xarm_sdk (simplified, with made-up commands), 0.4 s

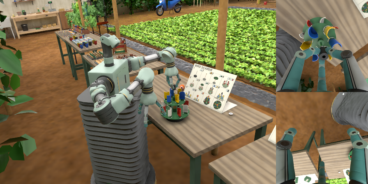R 368 -291 277, 1 0 -100, -1 100 0, 142, tips 0 -82 147, 71 41 147, -71 41 147. L 416 171 254, 11 0 -99, 87 49 10, 17, tips 0 19 146, 12 -7 146, -14 -9 146. Base. Camera 699 -1343 942, -31 85 -42, 95 30 -9
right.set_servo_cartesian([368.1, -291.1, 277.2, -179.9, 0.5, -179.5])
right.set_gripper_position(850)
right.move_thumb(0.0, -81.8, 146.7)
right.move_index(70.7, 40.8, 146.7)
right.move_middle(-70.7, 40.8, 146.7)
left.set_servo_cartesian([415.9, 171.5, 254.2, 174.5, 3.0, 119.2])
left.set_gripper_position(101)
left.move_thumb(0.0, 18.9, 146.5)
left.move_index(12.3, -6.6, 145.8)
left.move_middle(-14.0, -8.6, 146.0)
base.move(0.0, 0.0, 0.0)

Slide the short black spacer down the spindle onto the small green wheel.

right.set_servo_cartesian([368.2, -291.1, 277.2, -179.9, 0.5, -179.5])
left.set_servo_cartesian([416.2, 170.9, 240.7, 174.5, 2.9, 119.2])
left.set_gripper_position(14)
left.move_thumb(0.0, 6.0, 140.5)
left.move_index(2.1, 1.2, 139.8)
left.move_middle(-1.9, 1.8, 138.3)
